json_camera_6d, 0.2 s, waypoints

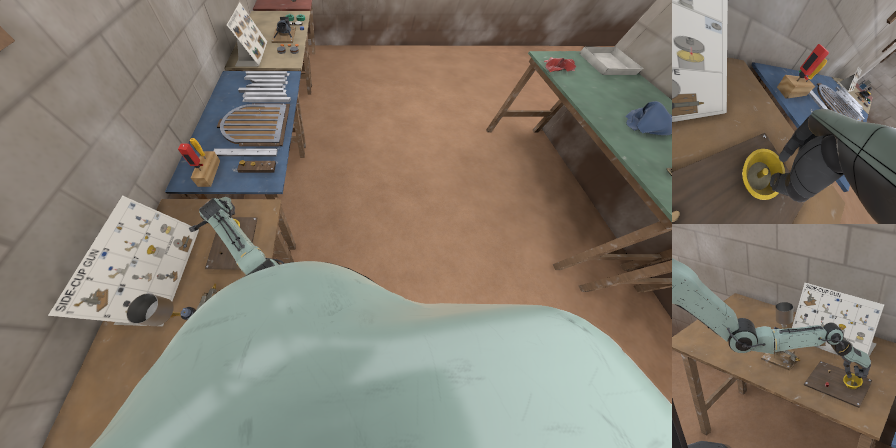R -477 -14 995, 0 50 87, -46 -77 44, 11, tips 20 35 149, 21 78 150, 8 52 89, -13 48 79. Base. Camera 942, 0 -49 -87
{"arm": {"position": [-0.477, -0.014, 0.995], "rotation": [-0.888, 0.401, -0.227, -0.460, -0.769, 0.444], "gripper": 0.011, "thumb": [0.020, 0.035, 0.149], "index": [0.021, 0.078, 0.150], "middle": [0.008, 0.052, 0.089], "ring": [-0.013, 0.048, 0.079]}, "base": [0.000, 0.000, 0.000]}

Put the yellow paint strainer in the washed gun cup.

{"arm": {"position": [-0.484, -0.004, 1.009], "rotation": [-0.885, 0.404, -0.230, -0.465, -0.770, 0.437], "gripper": 0.011, "thumb": [0.020, 0.035, 0.149], "index": [0.021, 0.078, 0.150], "middle": [0.008, 0.053, 0.088], "ring": [-0.013, 0.048, 0.080]}, "base": [0.000, 0.000, 0.000]}
